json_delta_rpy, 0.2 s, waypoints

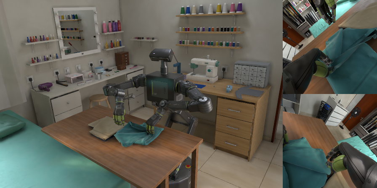R 518 -38 909, 3 9 -100, 82 57 7, 6, tips 14 36 124, 22 58 126, 3 57 125, -13 59 123, -29 61 110. L 387 105 827, 4 -13 -99, -96 26 -7, 0, tips 16 -38 124, 22 -54 127, 5 -52 126, -13 -47 122, -28 -49 110. Base. Camera 1533 998 1644, -72 -60 -34, -62 78 -5

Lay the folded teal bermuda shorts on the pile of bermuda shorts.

{"right": {"position": {"x": 10.2, "y": 7.8, "z": -3.1}, "rotation": {"roll": -0.4, "pitch": 0.4, "yaw": -3.0}, "grip": 0.50, "thumb": {"thumb_x": 0.0, "thumb_y": -21.5, "thumb_z": 0.1}, "index": {"index_x": -1.0, "index_y": 22.0, "index_z": -1.0}, "middle": {"middle_x": 0.2, "middle_y": 20.2, "middle_z": 0.4}, "ring": {"ring_x": 0.6, "ring_y": 15.7, "ring_z": -0.6}, "little": {"little_x": 0.8, "little_y": 16.8, "little_z": -0.8}}, "left": {"position": {"x": -0.1, "y": 0.2, "z": 0.0}, "thumb": {"thumb_x": 2.6, "thumb_y": -27.2, "thumb_z": -12.7}, "index": {"index_x": -2.8, "index_y": 19.7, "index_z": -8.4}, "middle": {"middle_x": -0.5, "middle_y": 9.0, "middle_z": -4.8}, "ring": {"ring_x": 0.0, "ring_y": -0.7, "ring_z": 0.0}, "little": {"little_x": 0.1, "little_y": -0.4, "little_z": -0.4}}}
